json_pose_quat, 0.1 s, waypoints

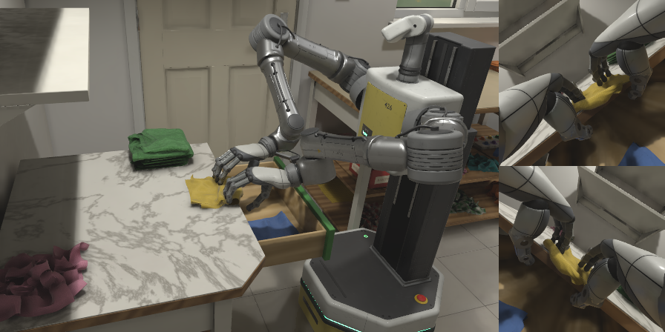R 649 68 799, 58 15 -80, 78 19 60, 59, tips 12 12 134, 25 87 135, 7 87 136, -11 88 131. L 644 159 799, 53 -12 -84, -81 19 -55, 55, tips 13 -17 134, 25 -88 135, 6 -90 135, -12 -87 131. Base. Camera 963 1097 1457, -30 -82 -49, -95 31 5
{"right": {"position": [0.649, 0.068, 0.799], "rotation": [0.192, 0.584, 0.748, 0.250], "gripper": 0.059, "thumb": [0.012, 0.012, 0.134], "index": [0.025, 0.087, 0.135], "middle": [0.007, 0.087, 0.136], "ring": [-0.011, 0.088, 0.131]}, "left": {"position": [0.644, 0.159, 0.799], "rotation": [0.178, -0.595, 0.751, -0.224], "gripper": 0.055, "thumb": [0.013, -0.017, 0.134], "index": [0.025, -0.088, 0.135], "middle": [0.006, -0.090, 0.135], "ring": [-0.012, -0.087, 0.131]}, "base": [0.000, 0.000, 0.000]}

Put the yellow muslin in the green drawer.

{"right": {"position": [0.652, 0.070, 0.800], "rotation": [0.208, 0.579, 0.742, 0.266], "gripper": 0.050, "thumb": [0.013, 0.016, 0.134], "index": [0.025, 0.082, 0.135], "middle": [0.007, 0.082, 0.136], "ring": [-0.011, 0.083, 0.131]}, "left": {"position": [0.637, 0.157, 0.801], "rotation": [0.176, -0.594, 0.752, -0.224], "gripper": 0.047, "thumb": [0.014, -0.020, 0.134], "index": [0.025, -0.082, 0.135], "middle": [0.006, -0.084, 0.135], "ring": [-0.012, -0.082, 0.131]}}
